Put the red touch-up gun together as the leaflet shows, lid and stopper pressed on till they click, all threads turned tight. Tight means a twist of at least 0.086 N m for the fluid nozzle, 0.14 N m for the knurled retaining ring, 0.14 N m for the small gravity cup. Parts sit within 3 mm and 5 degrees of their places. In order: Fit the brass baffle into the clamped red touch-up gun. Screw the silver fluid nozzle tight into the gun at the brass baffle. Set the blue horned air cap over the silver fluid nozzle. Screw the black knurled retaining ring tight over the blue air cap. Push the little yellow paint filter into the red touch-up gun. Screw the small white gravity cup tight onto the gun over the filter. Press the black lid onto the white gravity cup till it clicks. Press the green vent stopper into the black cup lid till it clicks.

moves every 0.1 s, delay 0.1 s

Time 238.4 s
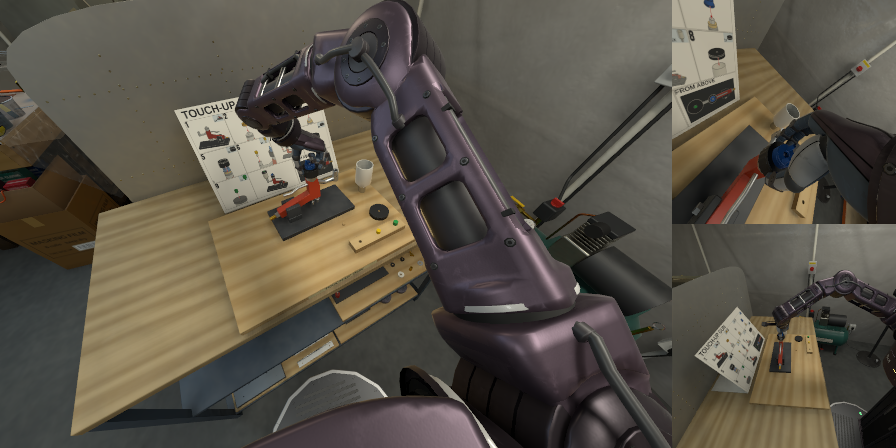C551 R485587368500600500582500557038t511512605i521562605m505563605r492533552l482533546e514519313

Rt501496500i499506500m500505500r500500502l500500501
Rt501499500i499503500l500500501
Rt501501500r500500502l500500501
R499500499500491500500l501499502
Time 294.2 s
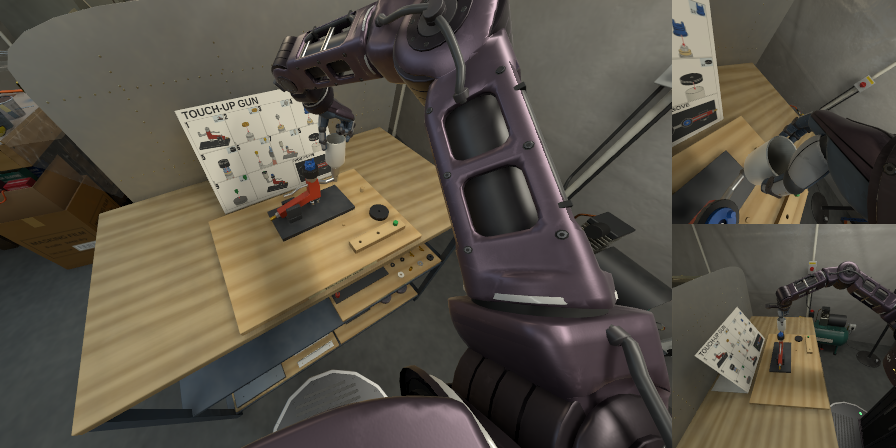C551 R501574378501600499564500577054t512506605i520572605m505572605r492533553l482533548e532513314

R499499498500442500500r500500502e564506502
R499499497500439501500e570524506
R500499499500439501500e565535505
R500499500500440501500
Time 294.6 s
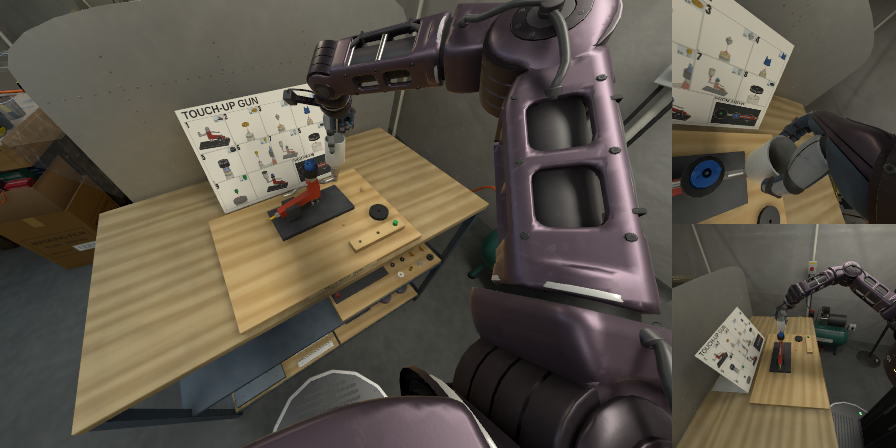C551 R500574378501600499496501600054t512506605i520572605m505572605r492533555l482533550e556520315

R499499499501442500500
R499498499501444500500
R499499499500444501500e510538508
R499499500500444501500t500501500i500498500m500498500
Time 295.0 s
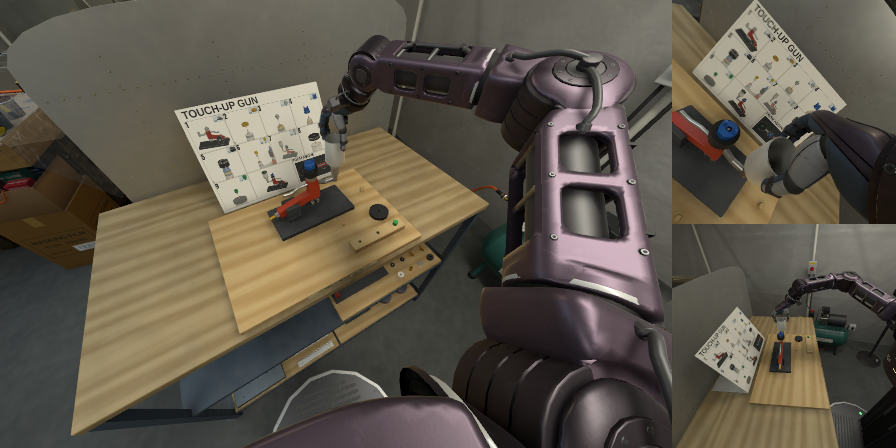C551 R500574378501600499420501560054t512506605i520572605m505572605r492533555l482533550e565532317

R500501499500456501500t500504500i500495500m500495500
R499500498501473501500
R499499497501488500500t500504500i500495500m500495500
R499499498t500499500i500495500m500495500
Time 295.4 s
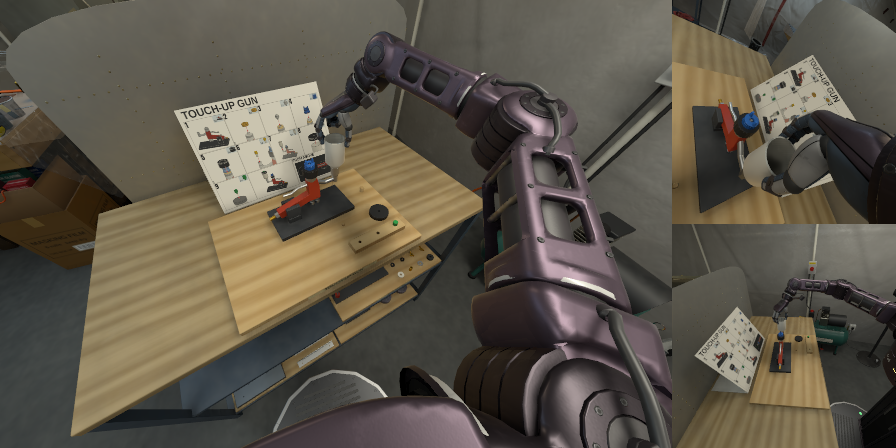C551 R500574377500600500405500530048t513507605i520568605m505568606r492533555l482533550e562539319

R500499499500513499500i499500500m500499500
R500500500500534499500t500505500i499499500m500498499r500501500
R501499499500548500500t501512499i499497499m500497498r500501498l501500498
R500499498500551501500t501514499i500494499m500494498r500500497
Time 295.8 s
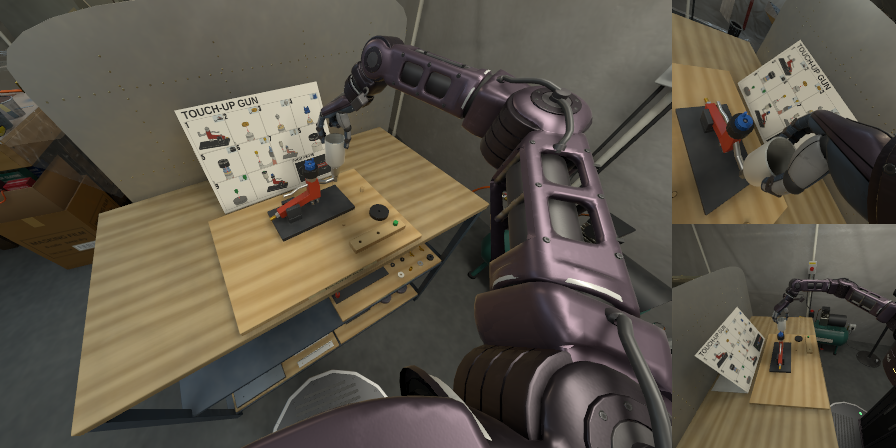C551 R500574378501600500422501563047t513508605i520568605m505568605r492534555l482533549e566535317

R499499498500552501500t500511499i500493499m500493499
R499499499500552500500i499491499m500491499r500500498l500500498
R499499499500552500500r500500498l500500498
R499499498500553500500t501511499r500500498e466477502
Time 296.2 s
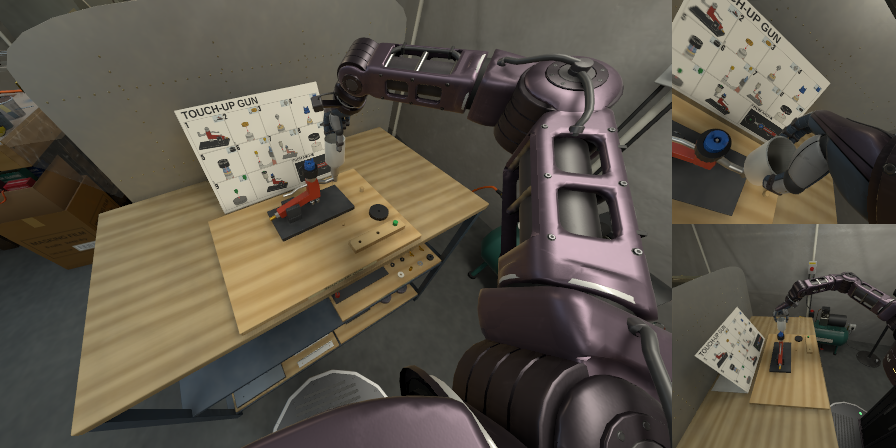C551 R500574378500600499482501598046t512509604i520567605m505568605r492534552l482533547e561528317

R499499498500552500500i499493499r499500498l500500498e455471500
R499499497500552499500e446469496
R499499497500553499500t502511499r500500498l500501498e440476495
R500499497500553499500e435484493
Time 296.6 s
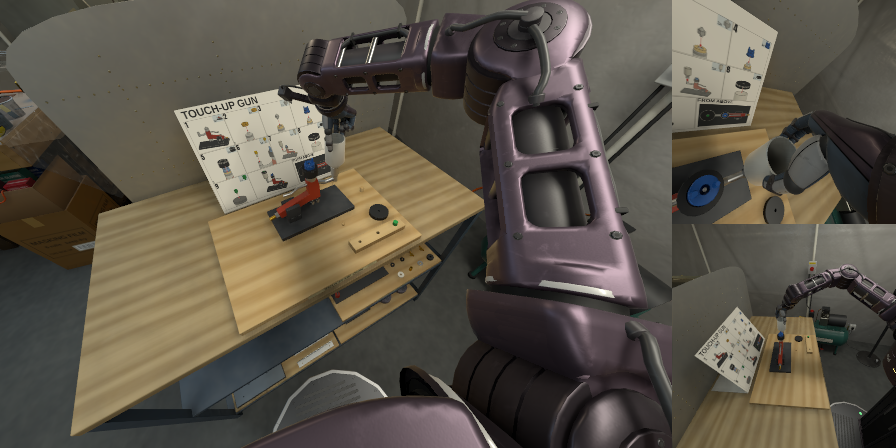C551 R501574378500600499559501581046t513509605i520567605m505567605r492533549l482534544e541517316

R499499498500538500500e449491493
R498498498500519500500t500512499r500501499l500501499
R499498497500505500500
R499499497
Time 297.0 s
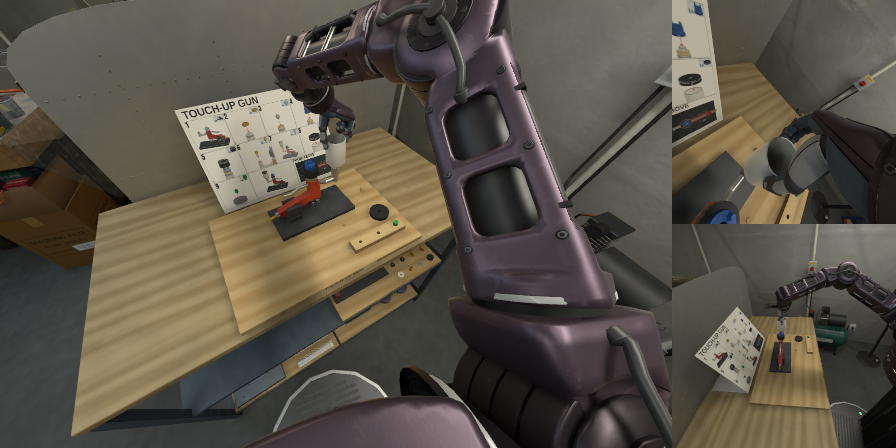C551 R501574378500600500577500563046t512509604i520567605m505567606r492534548l482535543e529514314

hold
Rt502508500i499496500m500495499
Rt500502500i500499500m500499500
Rt500498500i500501500m500501500
Rt500496500i500503500m500503500
Rt500495500i500504500m500504500
Rt500497500
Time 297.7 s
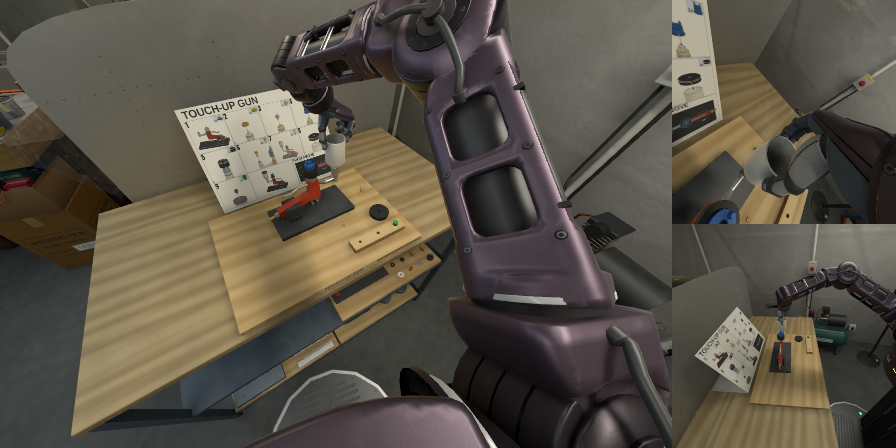C551 R501574378500600499577500563053t512505605i520570605m505571606r492534548l482535543e528514314

Rt500499500
Rt500501500i500502500m500501500r500500502l500500502
R499499499500494500500t501501500r500499505l500500503
R499499499500477500500l500499503
R500499498500460500500l501498504
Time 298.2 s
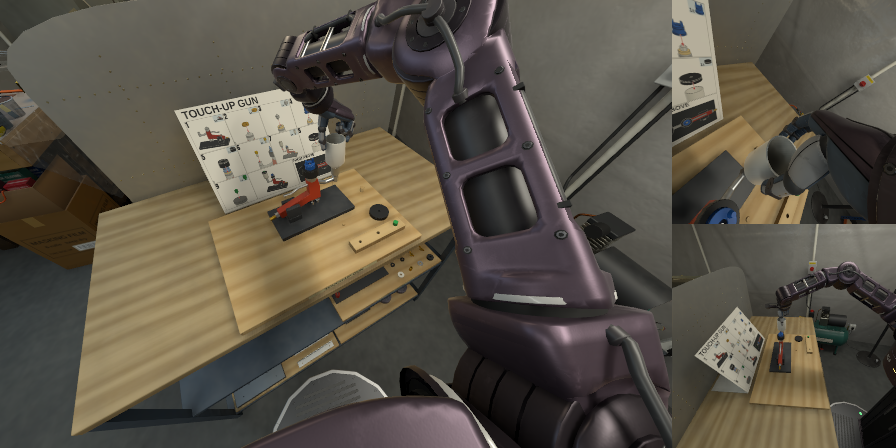C551 R501574378500600499573501568056t512505605i520573605m506573606r492534551l482535546e532513314

R500499498500452500500r500500503l501498504e553502501
R499499498500455501500t500505500i499495500m500495500r500500503e554515505
R499499500501469501500
R499499500501483500500t500505500i500495500m500495499e521511502
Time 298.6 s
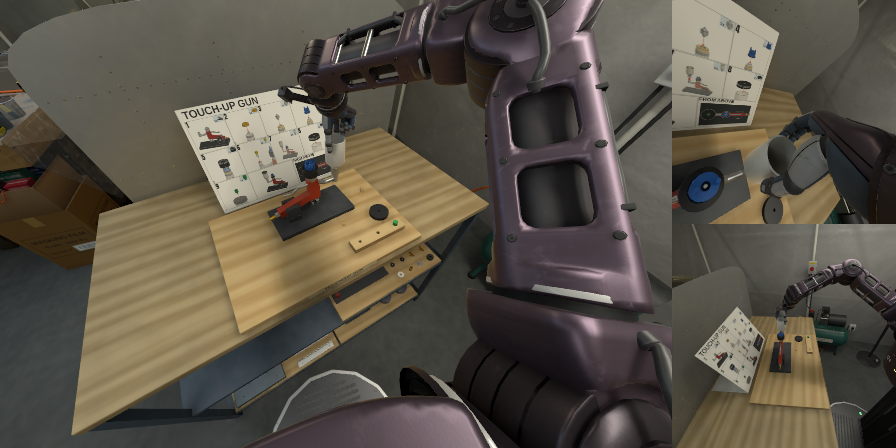C551 R501574378500600499521501598051t513507605i520571605m505571606r492533555l482533550e550516315

Rt500499500i500495500m500494499
R499499498500505500500t500501500i500499500m500499500
R499499498500525501500t500507500i500497500m500497500r500501499
R499500498500544500500t501515499i499495500m500494499r500500498l500500498e460496503
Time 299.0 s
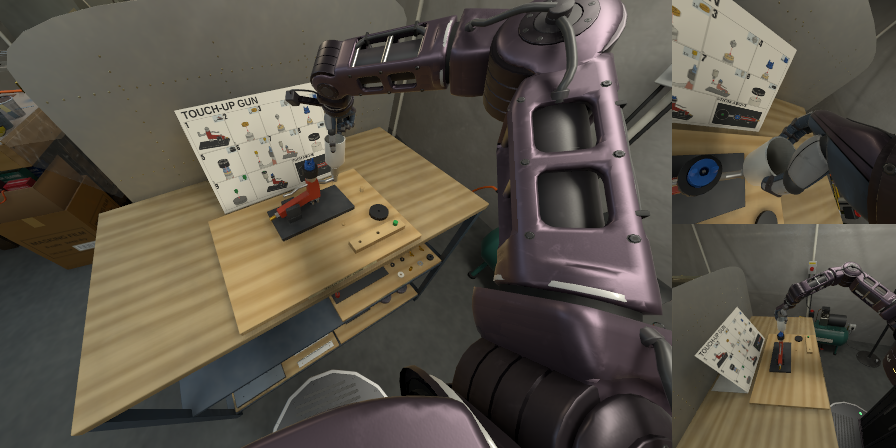C551 R501574378500600500519500598048t512507605i520568605m505568606r492533555l482533550e549517315

R499500498500553499500t502518498i499492499m500491498r500500497e444494500
R499500498500549499500e440493495
R499499498500530500500t505517498i499491499m499489498r500500498l501500498
Rt507516498m499488497r500500498
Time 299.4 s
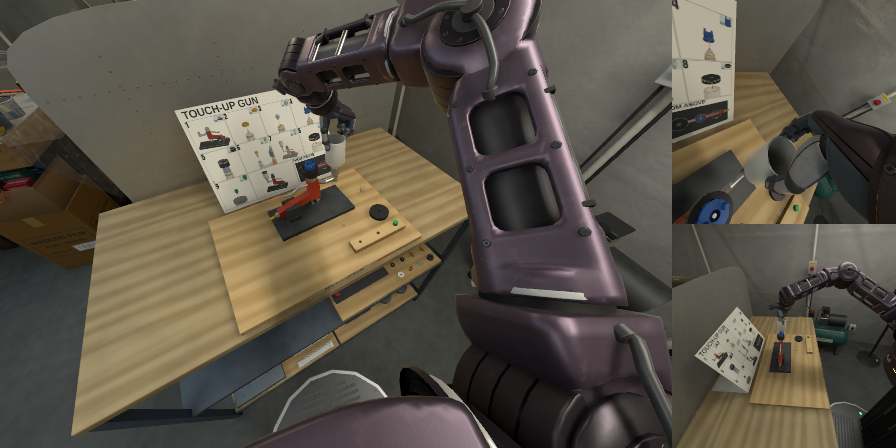C551 R501574378500600499574500567045t508511604i521568605m506569606r492533553l482533548e530515314

R501499497500502500500t508516498r500500498l501500498
Rt509516498i498491499r500500498l500500498
Rt507515498i498492499m498489498
R499499498t503507500i499496500m499495500l500500499
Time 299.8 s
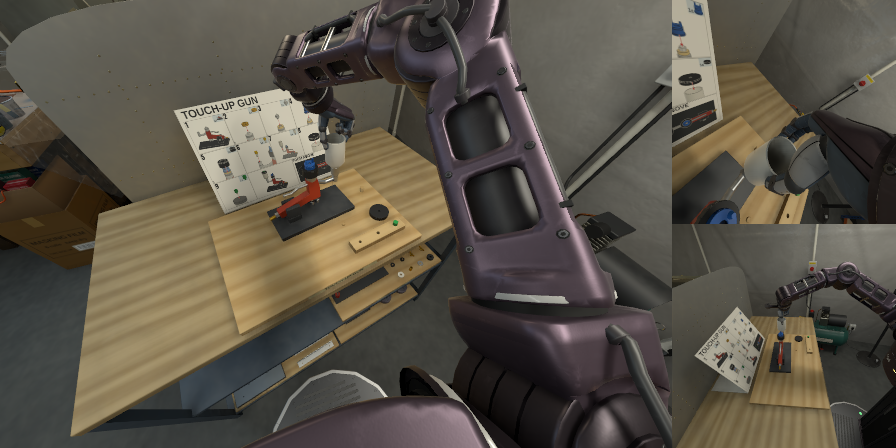C551 R501574378500600500577500563045t510510604i521567605m505568605r492533550l483533545e529515314

Rt499500500i500501500m501501500r500500501l500500501
Rt499497500i500503500m501503500
Rt500496500i500504500m501505500
Rt500496500
Rm500502500
Rt501499500i499502500r500500502l500500501
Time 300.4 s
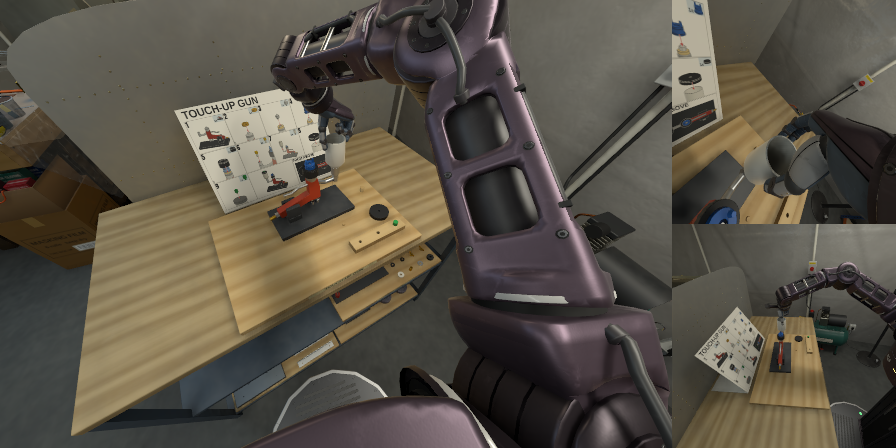C551 R501574378500600499577500563055t509505604i522572605m506574606r492533551l482533546e529515314

Rt502500500r499500503l500500502
R500499499500486500500t503500500i499501500m499500500l500500502e510492497
R500499499500467500500i499500500r500501503l500500502
R500499498500454500500i499500500r500500501e547493498
R499499498500451501500t501502500i499498500m500497500r500500501l500500502e557510504
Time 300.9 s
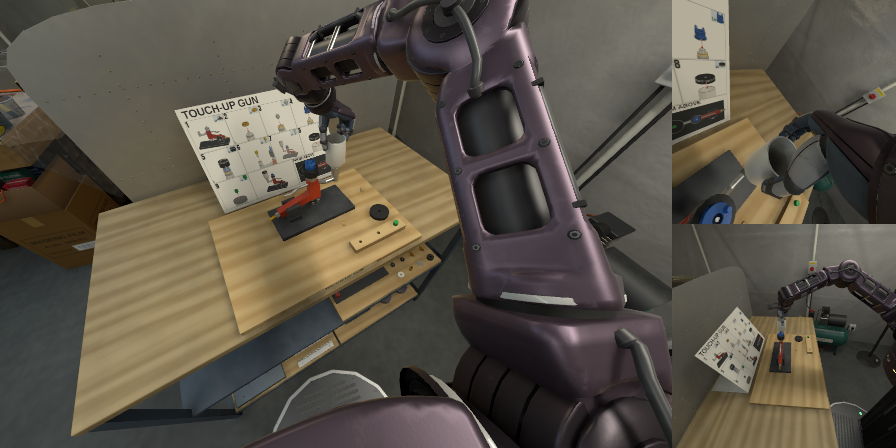C551 R501574378501600499549500587055t512505604i520573605m505574606r492534555l482533549e539512314

R499499499500461501500t500505500i500495500m500495500r500500501l500500501e548518505
R500499500501477500500m500495500
R498499499501489500500t500505500i500495500m500495500
R498499498500497500500t500499500i500495500m500494500
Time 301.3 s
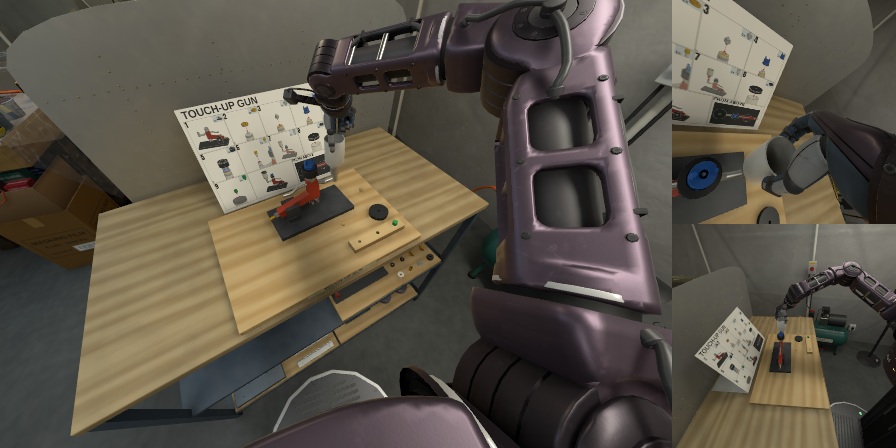C551 R500574378501600500512500599048t512508604i520569605m505569606r492534556l482533550e551516315

R499500498500515500500t500501500i500499500m500499499
R500500498500536500500t501508500i499497500m500496499r500500499l500500499
R499500498500551500500t501516499i499494499m500494498r500500497l501500498e453498503
R499500498500554500500t502518498i499492499m500491498e439494498
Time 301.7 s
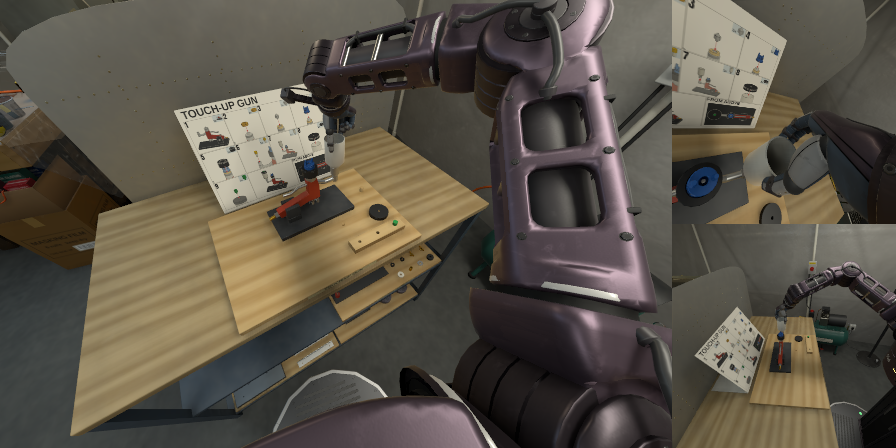C551 R501574378500600499541501591047t512509605i520568606m506568605r492534555l482533550e541516315

R499499498500540500500l501500498e449494495
R498498499501520500500t509517498i498490499m499490498r500500498l501500498
R499498498t514516499m498489498r500500498
Rt517516499m498488498r500500498l500500498
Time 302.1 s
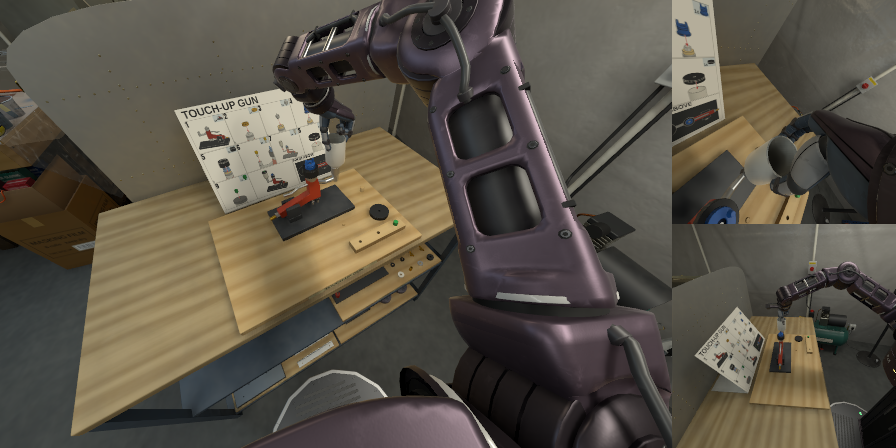C551 R501574378499600500577501564044t503511604i521567605m506568605r492533552l483533547e529514314

R499498498t518517498r500500498l500500498
Rt511511499i498493499m500494498l500500499
Rt500503500i500498500m501500500r500500501l500500501
Rt497499500i501501500m500503500
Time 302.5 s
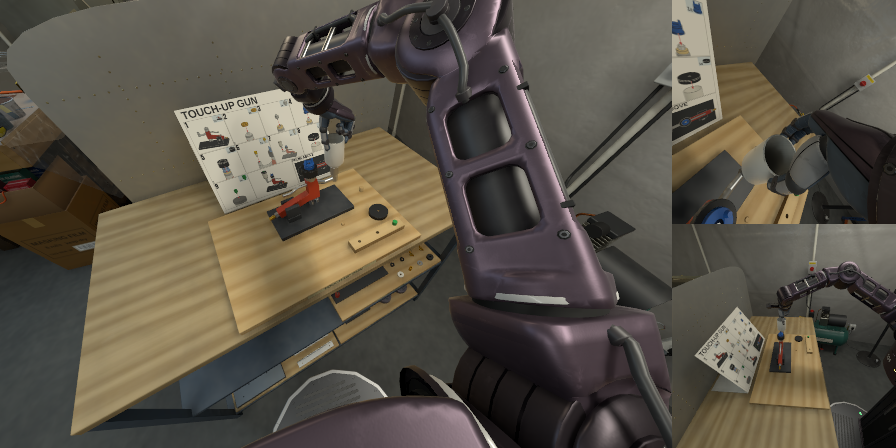C551 R501574378500600500577500564044t506510604i520568605m505567605r492533550l483533545e529514314

R497498500500501500500t498497500i501503500m500505500
Rt500494500i501506500m500507500
Rt505494500i500506500m500507500r500500502l500500501
Rt507497501i499503500m500504500
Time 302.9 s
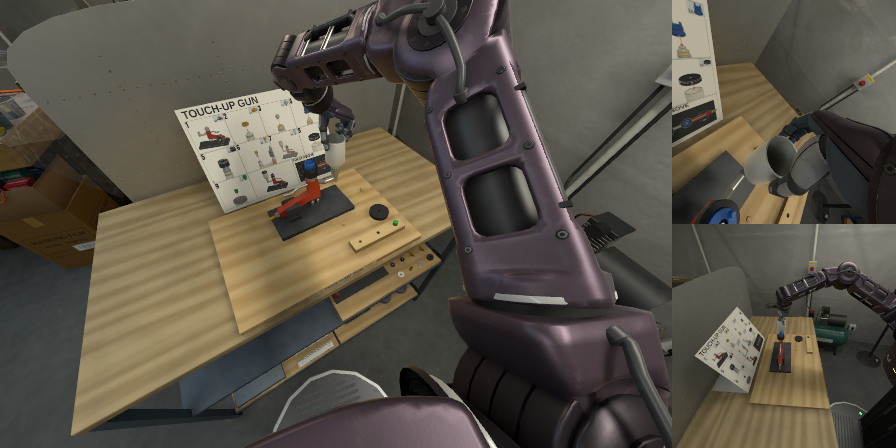C551 R501574378500600500577500563054t504506604i522573606m505573605r492533552l482533547e529514314

Rm500501500l500500501
R500500499500493500500t504500500m500499500r500500502l500500501
R499500499500472500500l500500501
R499499498500452500500t502500500l500500501
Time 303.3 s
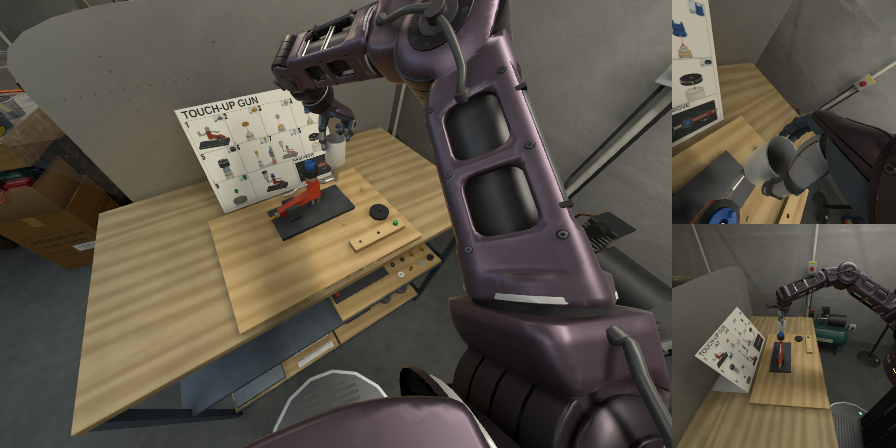C551 R501574378500600499572501569058t511504605i521575606m505575605r492533554l482533548e533513314

R499499497500442500500r499501501l500500502e564509503
R500495498500447500500e562520504
R503485499501468500500
R509476496t500496500i499504500m500504500
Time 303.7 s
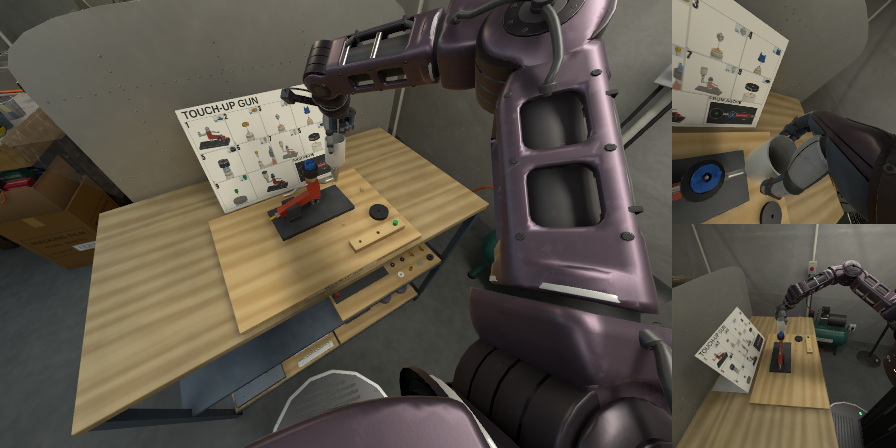C551 R501573378501600499510501600058t512504605i520575606m505575605r491534555l482533550e553517314

R524477488
R539491483500502500500
R544515483500503501500i500501500
R538537485499503500500e538524494
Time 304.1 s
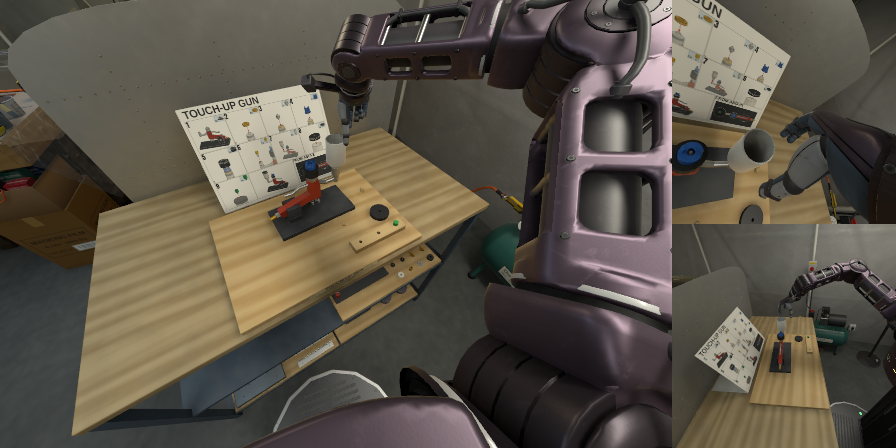C550 R512567374501600500506500600065t512501605i520578606m505578605r491534555l482533550e568516310

R529550488499503500500e532532499
R523553490e526536501
R521554490500502500500e523536500
R522554490500502500500e520538499
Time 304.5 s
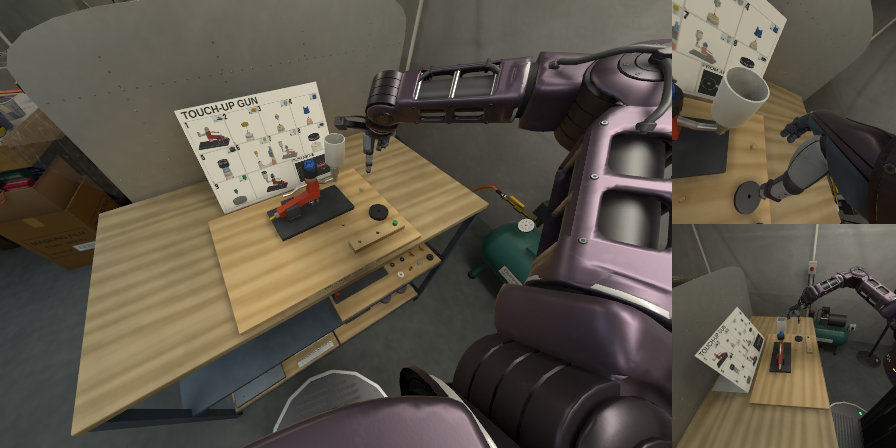C551 R524587369500600500510500600065t512500605i520578606m505578605r491534555l482533550e579530309

R522554490500503500500
R520551491e514532497
R514541493e509527498
R507529496500501500500
